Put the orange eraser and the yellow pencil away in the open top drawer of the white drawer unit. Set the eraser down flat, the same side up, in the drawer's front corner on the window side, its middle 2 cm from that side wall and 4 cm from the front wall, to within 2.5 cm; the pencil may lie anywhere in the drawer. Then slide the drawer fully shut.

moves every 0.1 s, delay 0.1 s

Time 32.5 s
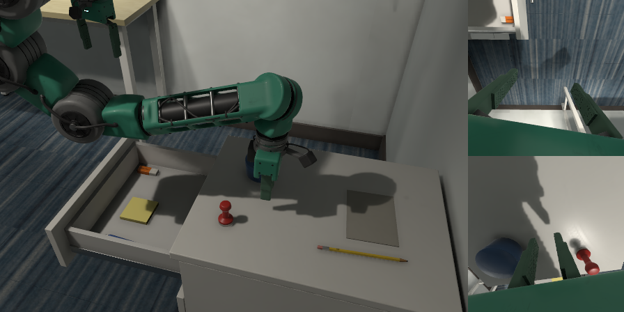C539 R521664405499600501477500403030e431613418 L404628520500600500414500550104e322597486

R550498463
R549498463
R549498464
R549498465500499499500
R548499465
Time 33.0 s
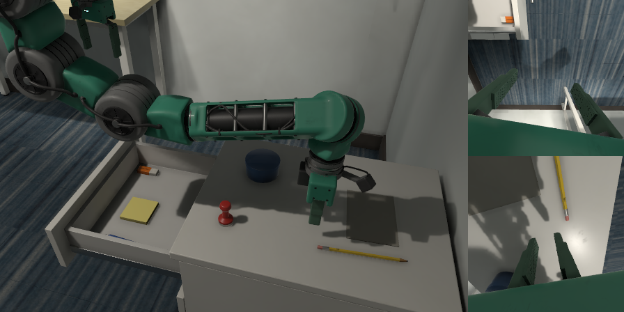C539 R544663387499600500478500403030e455604409 L404628520500600500414500550104e322597486

R544504468
R538509473499499499500
R527512482
R517512490
R508509497
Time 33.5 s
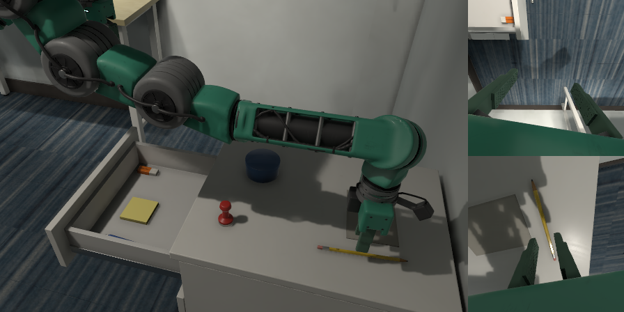C539 R561665373499600500479500402030e473592401 L405628520500600500414500550104e322597486

hold
hold
hold
hold
hold
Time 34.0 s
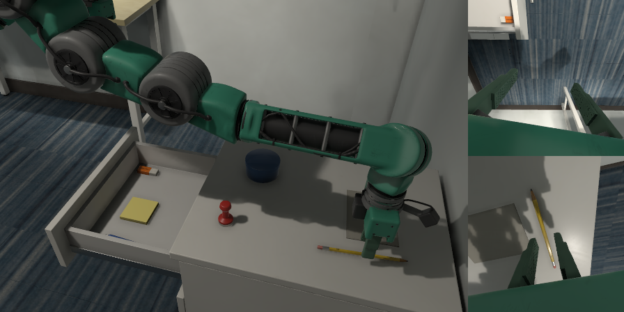C539 R562667372500600500479500402030e473592401 L404628520500600500414500550104e322597486

R500503500500500500490
R500506500
R500512501
R500515501
R500516501
R500513501500500500480
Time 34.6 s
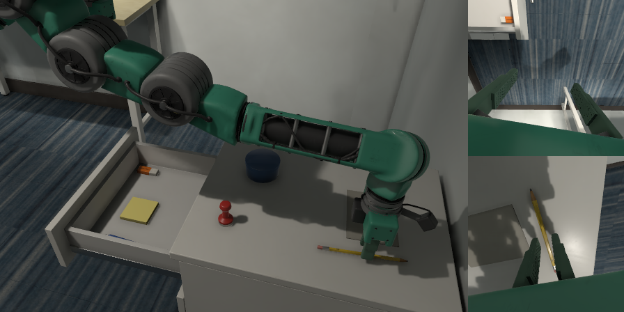C539 R562672373500600500479500402020e474592401 L404628520500600500414500550104e322597486

R500508500
R500504500
hold
hold
hold
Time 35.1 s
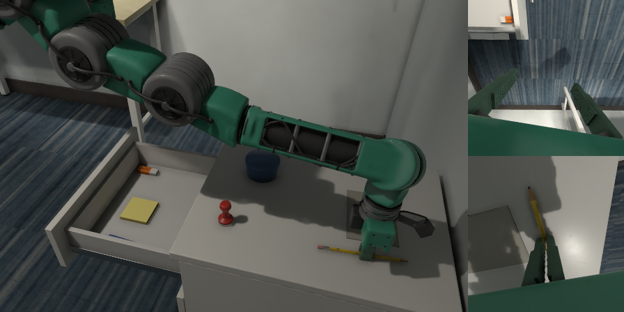C539 R563674373500600500479500402006e474592401 L404628520500600500414500550104e322597486

hold
hold
R499501500
hold
hold
hold
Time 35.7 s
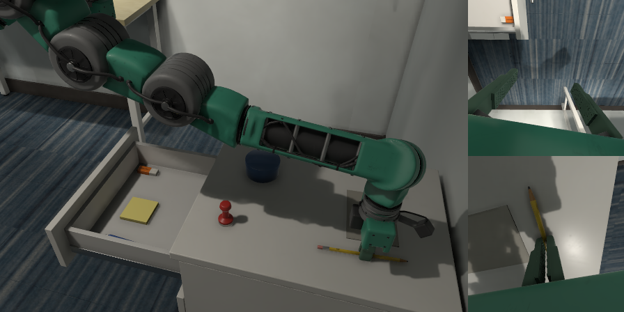C539 R562674373500600500479500402006e474592401 L404628520500600500414500550104e322597486

R500495500
R498486501
R495471503
R488460506500499500500
R474458513500497500500
R460464519501495501500
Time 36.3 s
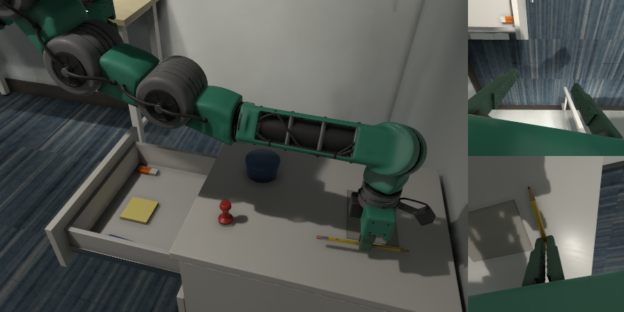C539 R560663374501600499480499402006e467596403 L405628520500600500414500550104e322597486

R449479525501489501500
R445489527500484501500
R443497529500480501500
R442499529500479502500
R442501529501479502500
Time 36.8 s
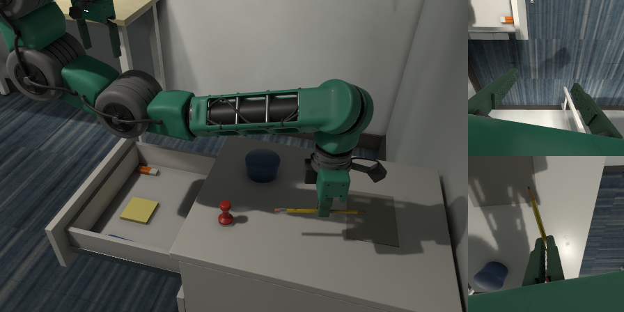C539 R535655387501600499503499400006e442607412 L404628520500600500414500550104e322597486

R442501528501479501500
R442501529500479501500
R442500529500479501500
R442501529500479501500
R442501529500479501500
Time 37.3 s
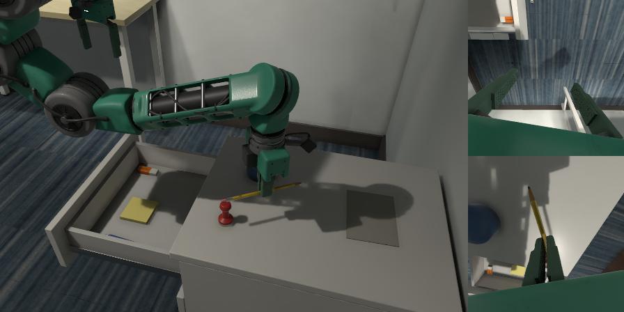C539 R508655401501600499536499407006e414610420 L404628520500600500414500550104e322597486

R442501529500479501500
R442500529501479501500
R443501528501479501500
R443502528500479501500
R443505528500479501500
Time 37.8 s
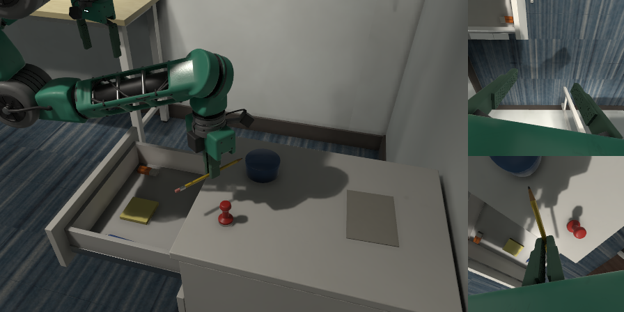C539 R481655414501600500566499424006e384606422 L404628520500600500414500550104e322597486

R445511527500480501500
R453526523500486501500
R464541518
R479553510
R490558505
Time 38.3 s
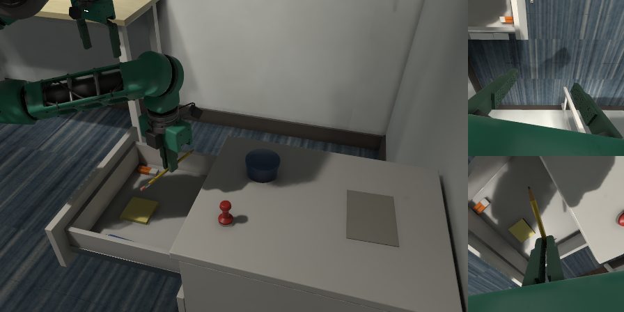C539 R459666426500600499581499441006e364606415 L404628520500600500414500550104e322597486

R496560503501500500500
R497560502
R497555501
R498549501
R499538501
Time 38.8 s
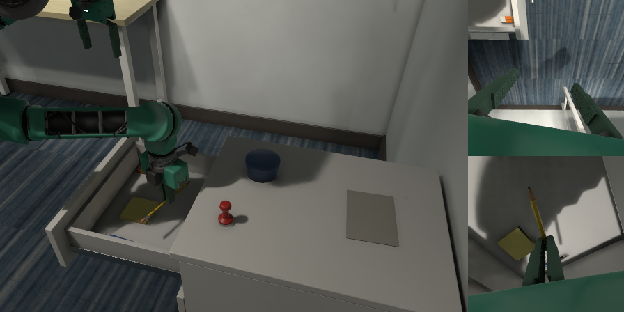C539 R457694427500600500581500441006e366611415 L404628520500600500414500550104e322597486

R499529501
R499520500
R499515500
R500509500
R500504500
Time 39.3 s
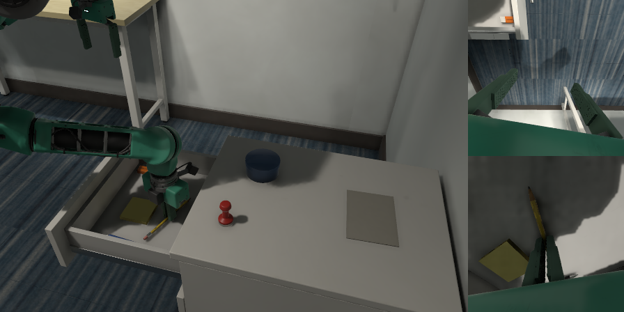C539 R456706427500600500581500441006e367613415 L404628520500600500414500550104e322597486

hold
hold
R499500500500500500513
hold
R500499500
hold
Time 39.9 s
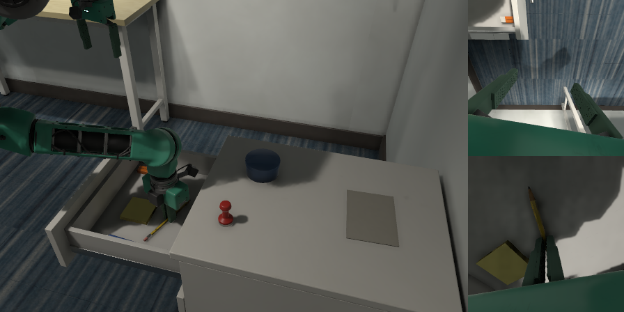C539 R456706427500600500581500441008e367613414 L404628520500600500414500550104e322597486

R501497500e498503500
R500496500
R498489501
R496481502
R487473506499498500500
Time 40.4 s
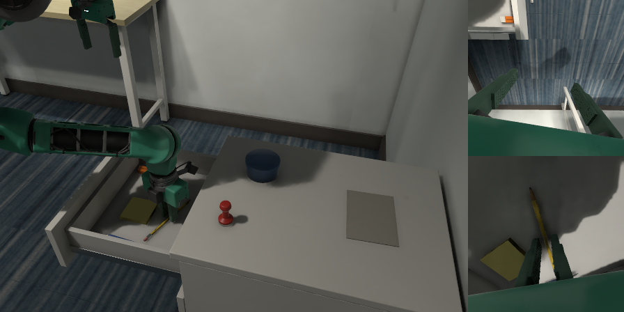C539 R456702427500600500581500441019e366613414 L404628520500600500414500550104e322597486

R475469511498497500510
R464466515496495499500
R458466517496494499500
R459469517496493499500
R462473516496494499500
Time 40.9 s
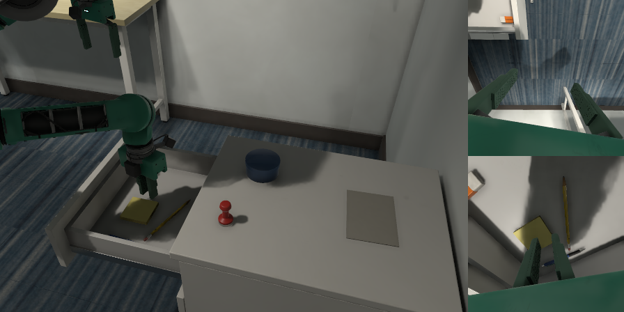C539 R440686434502600494585495448029e360601390 L404629520500600500414500550104e322597486

R464476516496494499500
R465480516496495500500
R464483516496495500500
R463487517496495500500
R462491518497495500500
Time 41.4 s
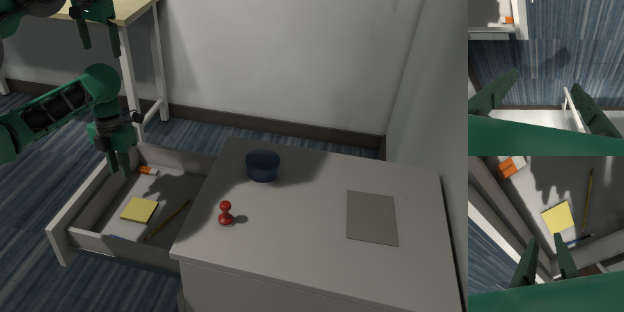C539 R423677442505599488590490457029e393599361 L404628520500600500414500550104e322597486

R460494519497495501500
R454497520496495501500
R450502521495494501500
R455514517495494500500
R465527510495495500500
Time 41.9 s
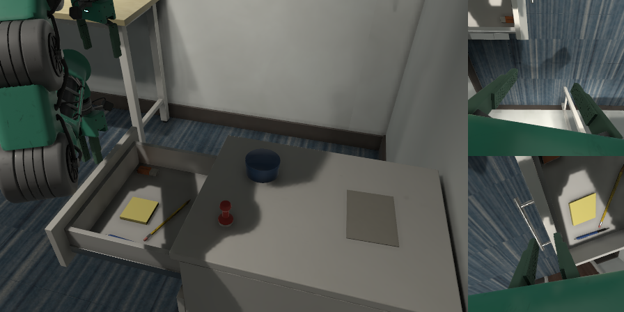C539 R402677451507598482593487466029e426610372 L405628520500600500414500550104e322597486

R481539499495495501500
R494543492495495501500
R502540489
R503533491
R503525494
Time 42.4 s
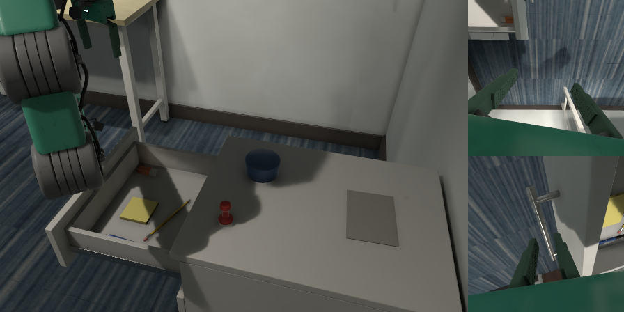C539 R398695449508597476595485472029e428615378 L404628520500600500414500550104e322597486

R501517496
R501509498
R500504500
hold
hold
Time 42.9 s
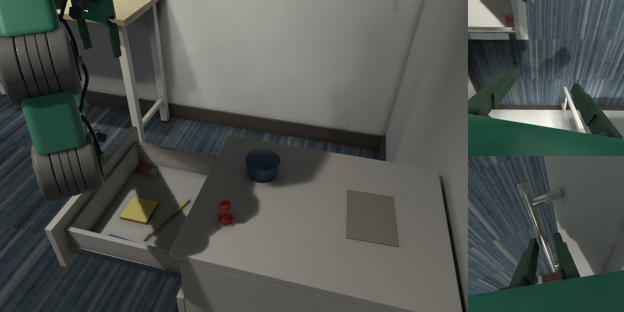C539 R399699448508597476595486472029e428615378 L404628520500600500414500550104e322597486

hold
hold
hold
R501499500
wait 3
R501500500500500500480
R502500500
R505500499
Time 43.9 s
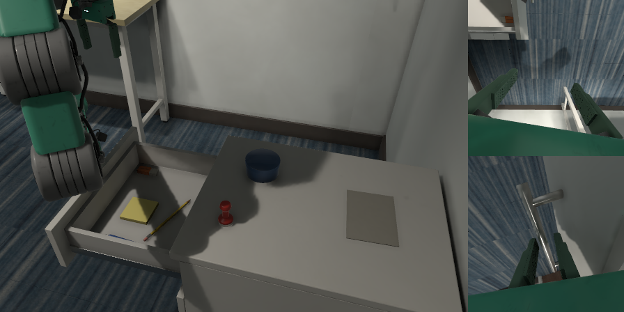C539 R399699448508597476595486472029e428615377 L404628520500600500414500550104e322597486

R508500498
R516500495499500499500
R527499492499500497500
R542499489499500495500
R552499486499500494500
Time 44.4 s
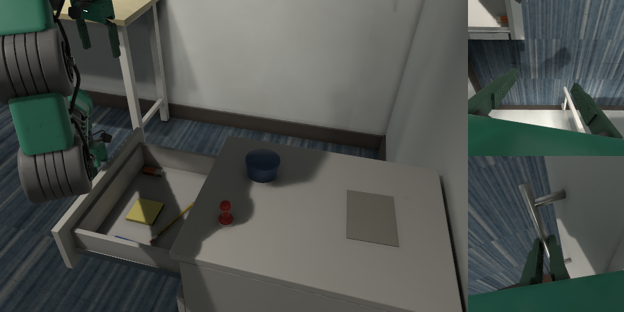C539 R406699446509597475595484473012e421612372 L404628520500600500414500550104e322597486

R559499484498500493500
R561499484498500493500
R563499484498500492500
R563499484498500492500
R563499483498500492500
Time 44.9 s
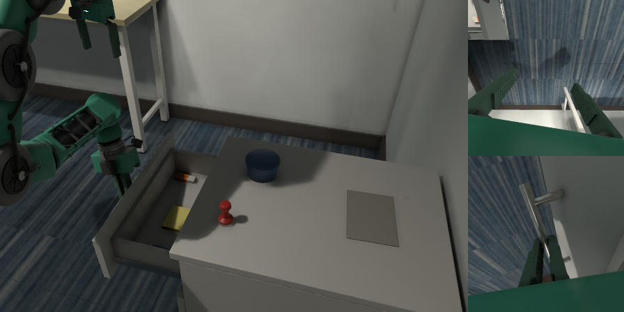C539 R433699438519594473593474473012e391609371 L404629520500600500414500550104e322597486

R563499483498500492500
R561499484498500492500
R555499485498500493500
R544499488499500495500
R534499491499500496500
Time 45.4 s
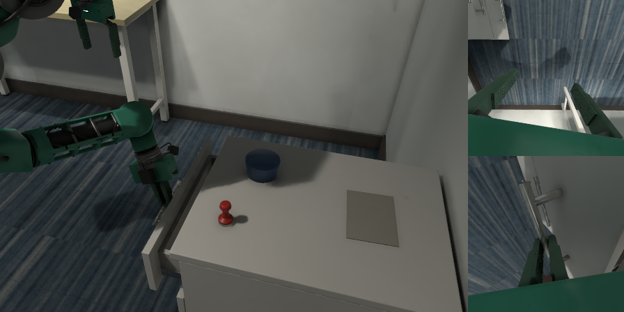C539 R461699430529591470589463474012e374614391 L404628520500600500414500550104e322597486

R524499494
R519499495
R516499496
R513499497
hold
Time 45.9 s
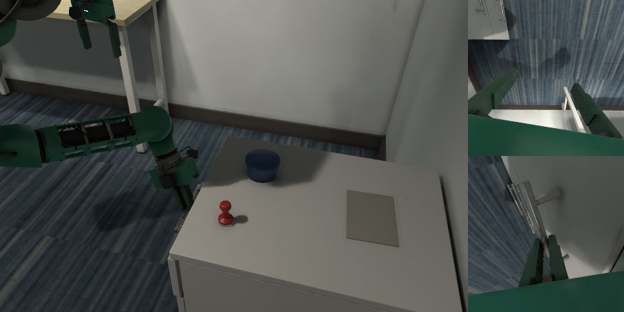C539 R472699426531590469589461474012e374617399 L405628520500600500414500550104e322597486

hold
R502499500
hold
hold
R502499500500500499517
R502498500
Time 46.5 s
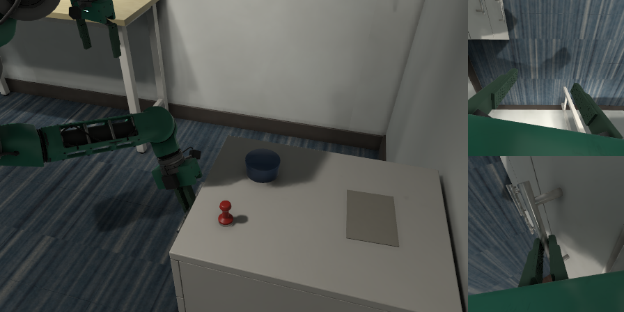C539 R472699426531590469589461474012e374617399 L404628520500600500414500550104e322597486

hold
R501497501
R501496501
R499495502
R496491503
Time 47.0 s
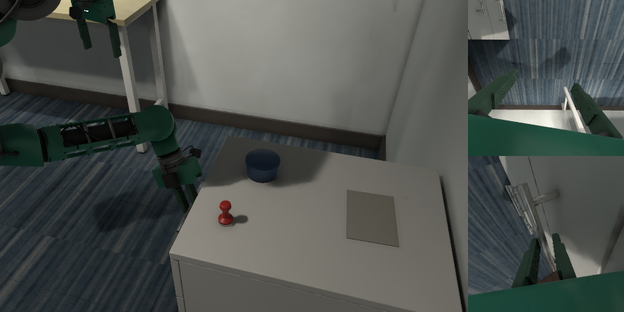C539 R472698427531590469588460474029e374617398 L405628520500600500414500550104e322597486

R493485506
R486478509e500496483
R478472513500500500526e503493475
R468470515e509489465
R462471517e517486461
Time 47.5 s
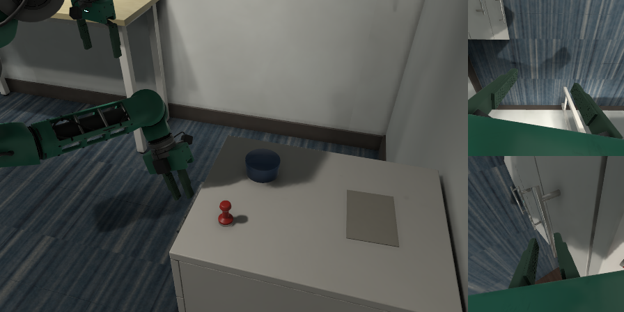C539 R464687432532590469588460475029e375614388 L404628520500600500414500550104e322597486

R461474516500500501500
R466477515
R475483511
R484489508
R491495504
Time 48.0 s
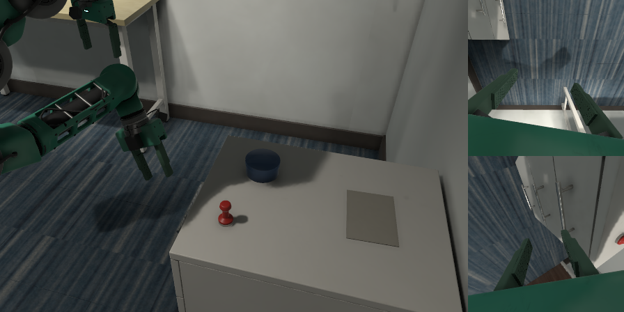C539 R450677438531590469588460475055e386610374 L404628520500600500414500550104e322597486

Re503504497
hold
R500501500
hold
hold
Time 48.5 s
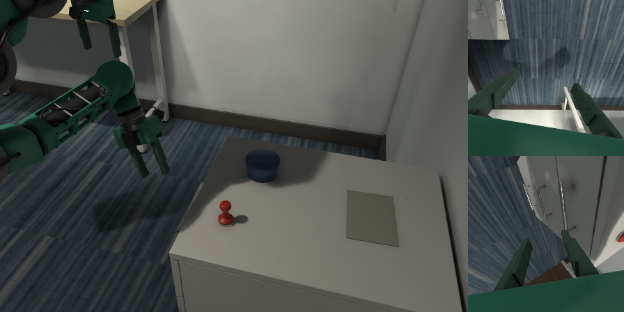C539 R449676439531590469588461474055e387610374 L404628520500600500414500550104e322597486

hold
hold
hold
hold
hold
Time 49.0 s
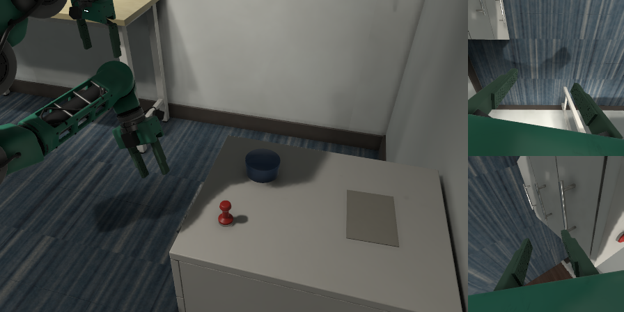C539 R449676439531590469588461474055e387610374 L404628520500600500414500550104e322597486

done
